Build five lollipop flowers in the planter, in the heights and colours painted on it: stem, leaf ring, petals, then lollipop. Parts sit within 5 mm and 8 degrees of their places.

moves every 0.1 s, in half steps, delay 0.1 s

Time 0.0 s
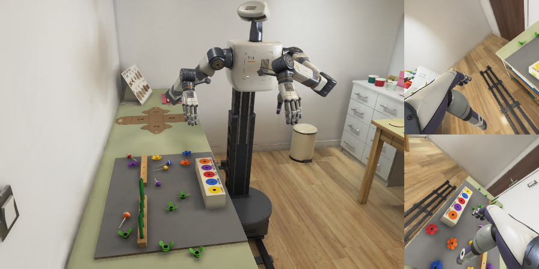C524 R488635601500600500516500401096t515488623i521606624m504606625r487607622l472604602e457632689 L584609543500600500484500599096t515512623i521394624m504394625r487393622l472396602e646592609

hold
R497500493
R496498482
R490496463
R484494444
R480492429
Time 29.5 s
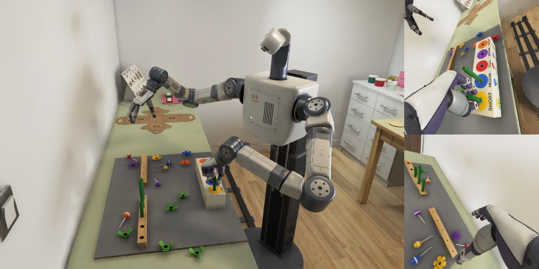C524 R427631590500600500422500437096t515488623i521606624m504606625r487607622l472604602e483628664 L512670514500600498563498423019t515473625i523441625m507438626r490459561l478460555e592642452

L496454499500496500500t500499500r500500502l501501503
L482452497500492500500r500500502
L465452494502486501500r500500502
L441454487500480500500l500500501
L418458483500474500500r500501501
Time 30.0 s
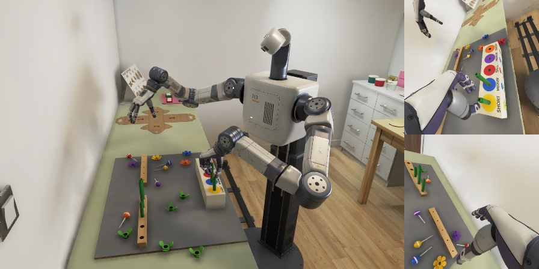C524 R427631590500600500422500437096t515488623i521606624m504606625r487607622l472604602e483628664 L510661514500600498566498425031t515477624i523431625m506430625r490459564l479461559e586637451

L402466479500472500500r500501501
L396474477502470501500
L396480477502468501500e436474523
L398486478500466500500e437472526
L396490477499466502500
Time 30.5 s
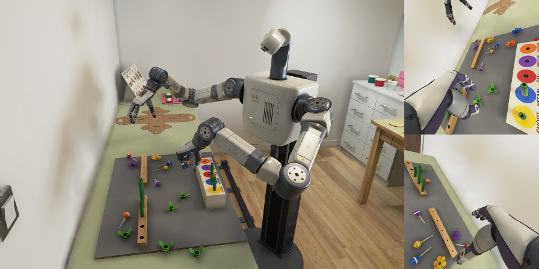C524 R427632590500600500422500437096t515488623i521606624m504606625r487607622l472604602e483628664 L485651508501600499584499446031t515477624i523431625m506430625r490460566l479461559e570631455

L395496478500468503500
L393500477500468503500
L393504477499468502500
L393508477499470502500
L398514478499472502500
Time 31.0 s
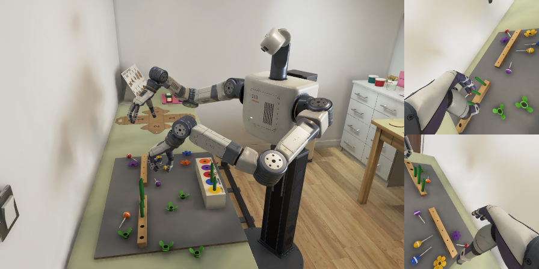C524 R427631590500600500422500437096t515488623i521606624m504606625r487607622l472604602e483628664 L458650502501600500596499472031t515477624i523431625m506430625r490460566l479461559e553625466

L417520482500476503500
L445522487499484502500e468480534
L471520492499492502500e485484514
L486514495499496502500e496486502
L497512498e500494497
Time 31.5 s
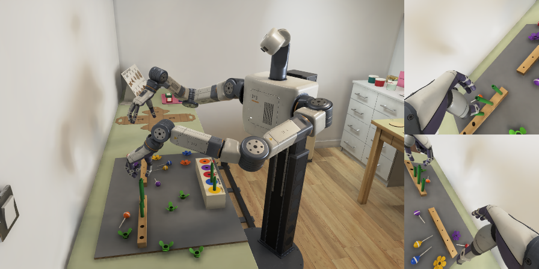C524 R427632591500600500422500437096t515488623i521606624m504606625r487607622l472604602e483628664 L439654498501600500599499489031t515477624i523431625m506430625r490460566l479461559e542619477

L498510499499498502500e501496496
L500510500e503492492
L500508500e502492494
Le500496497
hold
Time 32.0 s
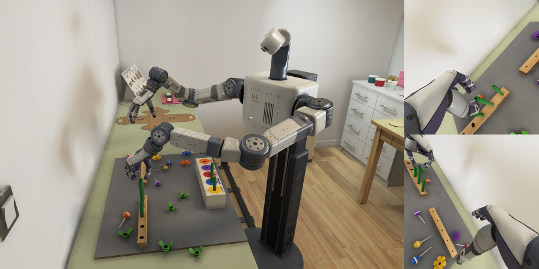C524 R427631590500600500422500437096t515488623i521606624m504606625r487607622l472604602e483628664 L439656498500600500600500490031t515477624i523431625m506430625r490460566l479461559e542617476

hold
L500516500t500498500i500501500m500502500
L500530500t500496500i500504500m500504500
L500542500m500504500
L500542500t500496500i500504500m500504500
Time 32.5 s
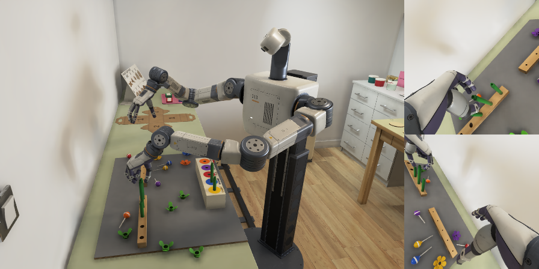C524 R427631590500600500422500437096t515488623i521606624m504606625r487607622l472604602e483628664 L439661498500600500600500490026t515474624i523433625m506433625r490460566l479461559e543619476

L502538501t500497500i500504500m500504500e502512501
L500526500t500497500m500504500e504502498
L500514500t500497500i500504500m500504500e501492496
L500508500t500497500i500504500m500504500e500492497
Lt500497500i500504500m500505500
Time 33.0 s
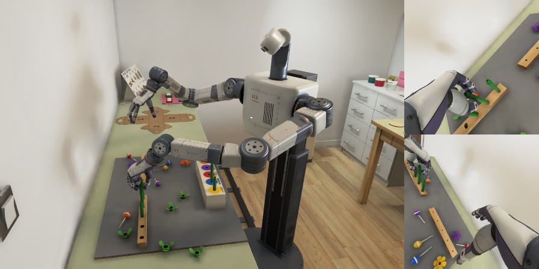C524 R427631590500600500422500437096t515488623i521606624m504606625r487607622l472604602e483628664 L439668498500600500600500490016t515470624i523438625m506439625r490460566l479461559e543621476

Lt500497500i500504500m500505500
Lt500496500i500504500m500505500
Li500504500m500505500
Lt500502500i500504500m501500500
Li500505500m500499500
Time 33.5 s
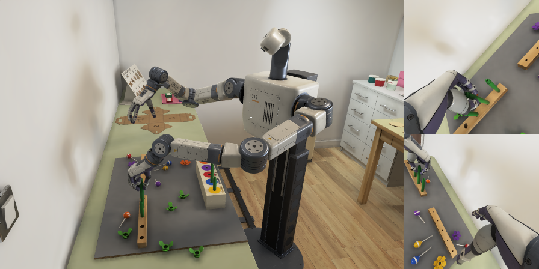C524 R427631590500600500422500437096t515488623i521606624m504606625r487607622l472604602e483628664 L439668498500600500600500490007t515467625i523444625m506445626r490460566l479461559e543620476

Lt500499500i500502500m500501499
L500496500t500492498m500504498r500500499l500500499
L500490500i500499499r500500497l500499498
L500478500i500500499m500503499l501500497
L500464500t500495499i499502499r500500497l501500497
